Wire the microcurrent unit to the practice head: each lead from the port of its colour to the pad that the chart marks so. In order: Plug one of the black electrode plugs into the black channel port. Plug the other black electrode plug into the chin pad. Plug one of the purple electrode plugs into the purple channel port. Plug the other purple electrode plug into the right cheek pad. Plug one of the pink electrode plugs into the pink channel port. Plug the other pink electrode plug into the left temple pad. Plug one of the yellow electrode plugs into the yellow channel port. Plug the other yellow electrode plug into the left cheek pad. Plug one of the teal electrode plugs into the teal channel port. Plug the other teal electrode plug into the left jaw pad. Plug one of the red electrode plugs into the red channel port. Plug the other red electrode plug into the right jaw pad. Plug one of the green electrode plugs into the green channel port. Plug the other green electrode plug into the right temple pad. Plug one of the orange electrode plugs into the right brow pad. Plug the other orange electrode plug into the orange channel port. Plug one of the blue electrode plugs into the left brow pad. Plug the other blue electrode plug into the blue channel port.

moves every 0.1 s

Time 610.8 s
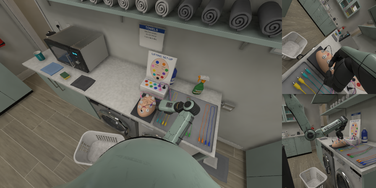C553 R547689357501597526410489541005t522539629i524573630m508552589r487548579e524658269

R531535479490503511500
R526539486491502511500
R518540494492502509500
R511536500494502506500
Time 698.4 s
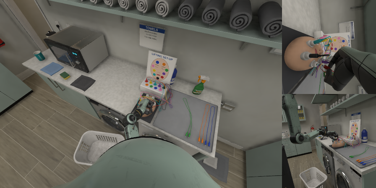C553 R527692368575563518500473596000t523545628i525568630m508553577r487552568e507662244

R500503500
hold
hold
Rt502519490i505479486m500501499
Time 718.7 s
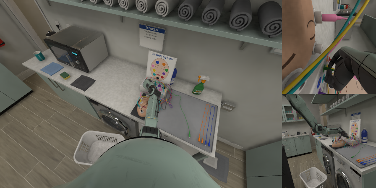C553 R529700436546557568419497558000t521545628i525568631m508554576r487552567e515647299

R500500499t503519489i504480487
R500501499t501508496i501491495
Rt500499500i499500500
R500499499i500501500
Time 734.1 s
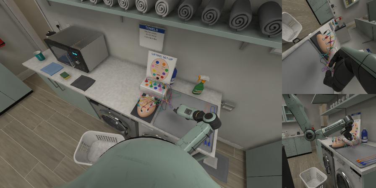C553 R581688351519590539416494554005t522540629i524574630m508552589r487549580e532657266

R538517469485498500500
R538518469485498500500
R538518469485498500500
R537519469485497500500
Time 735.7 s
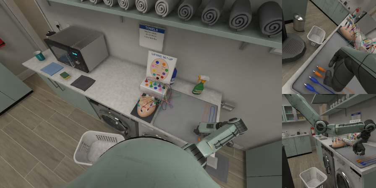C553 R616711321517598495411518543005t522539629i524574630m508552589r487549580e560642275

R495519495500495500500
R496516496501496500500i500501500
R498513498500498500500
R499512499500499500500
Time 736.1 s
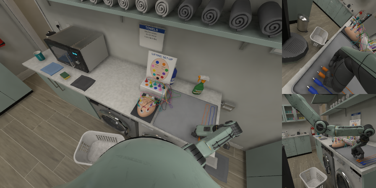C553 R614719319517598496409517538007t522538629i524575630m508553589r487549580e560642275

R500509500
R500506500
R497503502
R494502503
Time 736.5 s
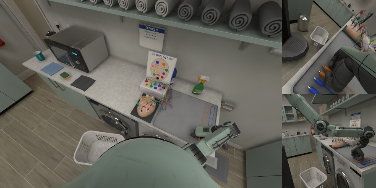C553 R614722319517598497409517537007t522538629i524575630m508553589r487549580e560642275

R492502504501500501500
R492501504501500503500
R493501503501500504500
R494501503502500505500
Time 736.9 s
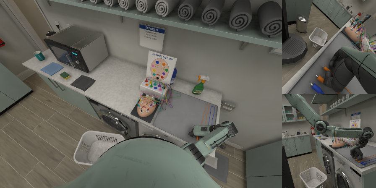C553 R611722321514599498408514537007t522538629i524575630m508553589r487549580e560642276

R494502503503500506500
R494502503503500508500
R493503504504500509500
R494503504504500508500
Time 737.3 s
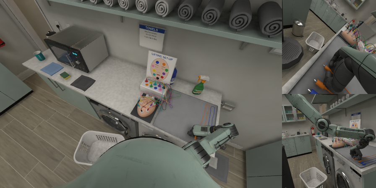C553 R607723323502600503407501538007t522538629i524574630m508553589r487549580e565638277

R496502501i499501501
hold
R498502500i499501501
hold
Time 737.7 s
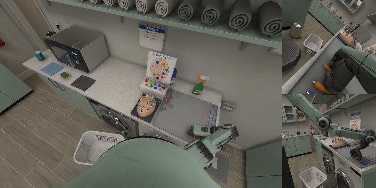C553 R606723324499600505407497538007t522538628i524575630m508553589r487549580e566636278

hold
Rt500502500i500498501
Rt500504500i500496500
hold
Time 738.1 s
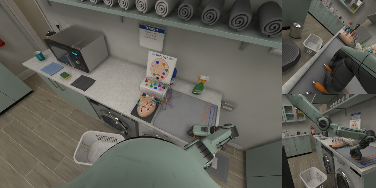C553 R606723324498600505407497538004t522539628i524573630m508553589r487549580e566636278

Rt500503500i501496500
Rt500502501i500496501
Rt500498501i500501501
Rt500500499i500500499m500500499r500500499
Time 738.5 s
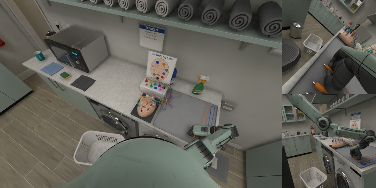C553 R606723324498600505407497538000t522541629i524569630m508553589r487549580e566636278

Rt500502498i500498498m500500496r500500496
R500500499
R500497499t501503500i501497500m500500496r500500496
R500493500t501503499m500500496r500500497
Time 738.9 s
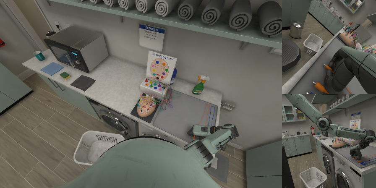C553 R606723323498600504407497538000t522542628i525569629m508553585r487549576e565637277

R500490500i500497500m500500496r500500497
R499489500t501504499m500500496r500500497
R500489500i500496499m500500496r500501497
R500491500m500500496r500501497
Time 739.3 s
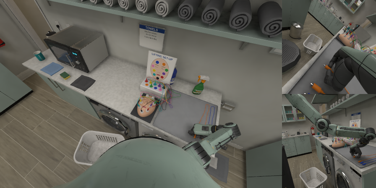C553 R606718323499600504407497538000t522542628i524568630m508553580r487549572e564639276

Rm500500497r500501497
Rt501505498i501496498m500501497r500501497
hold
hold
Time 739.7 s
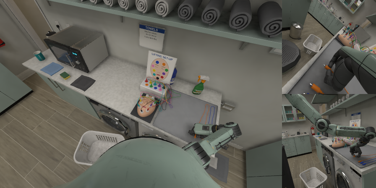C553 R606717323499600504407497538000t522543628i525568630m508554576r487550568e563639276

R493487508503500500500t501506497i501494497m500500501r500501500
R486474518507499500500t502513494i502488494m500500502r500500502
R479472525509498500500t503520489i504482489
R474474531509498500500t503521488i504481488r499500500
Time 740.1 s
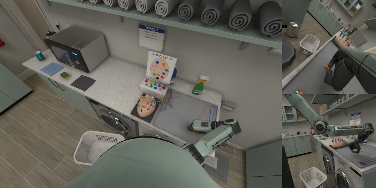C553 R601708331499599513407494536000t522544628i525567630m508554577r487551569e557643275

R472476534510499500500m500500499
R472477535510499500500r500501498
R472479535510499500500
R471480536510498500500t504520489i504480487m500500499
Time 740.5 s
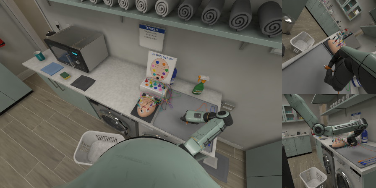C553 R588698346499596527406490533000t522544628i525567630m508554577r486551568e549648276

R471481536511498500500
R471483536511499500500
R471484536510499500500
R470484537510499500500
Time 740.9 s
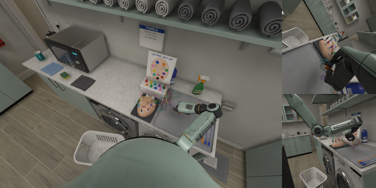C553 R575690363499591541405486529000t522544628i525567630m508554576r486552567e543650279

R470485537511498500500
R470486536511498500500
R470487536511499499500
R469488537511499499500
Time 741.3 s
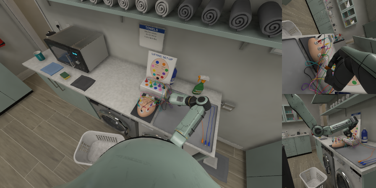C553 R562683380499584554405483525000t522544628i525567631m508554576r486552567e537651282

R468490537510498500500
R468492537510498500500
R468495538511499500500
R468499537511499500500
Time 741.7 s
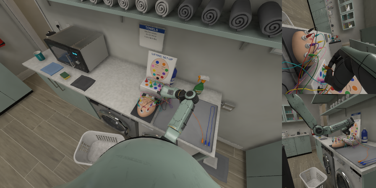C553 R547679397498575566404480520000t522544628i525567631m508554576r486552567e532650286

R468510532511499499500
R470521526510499499500
R479531514507499499500
R489533503
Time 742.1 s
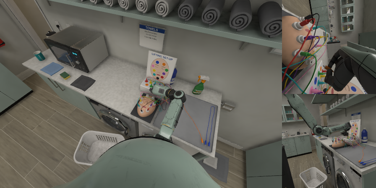C553 R535687409498566575403479515000t522544628i525567631m508554576r486552567e528650288

R496523498
R500509498
hold
R500501499
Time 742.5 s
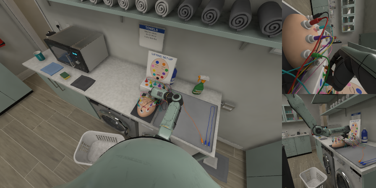C553 R534693409497565576403479515000t522544628i525567631m508554576r486552567e527651288

Rt505519490i504480486
R500500500
hold
hold
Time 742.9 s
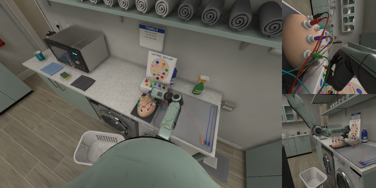C553 R534693408498565576403479515000t522544628i525567631m508554576r486552567e527651288

R498505498501500501500
R497510496
R497511496
R498508498t503520489i504480487
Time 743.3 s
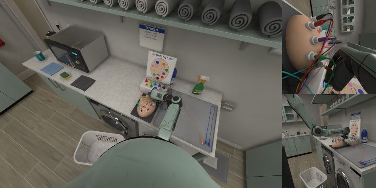C553 R533696407497565576404478515000t522544628i525567631m508554576r486552567e527652286

R499505498
R500503497
R501503496
R501502495
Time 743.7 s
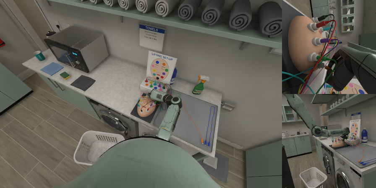C553 R533697406497564576404478515000t521545628i525568631m508554576r486552567e526652286

R500502492
R499501488
R498501486
R498501487t505521488i504478486
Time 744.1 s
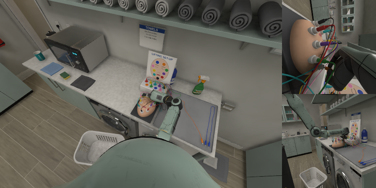C553 R532696403497564577404478515000t520545628i525568632m508554576r486552567e525654282

R499502494
R500502501
R500502501i505477484
R500502499
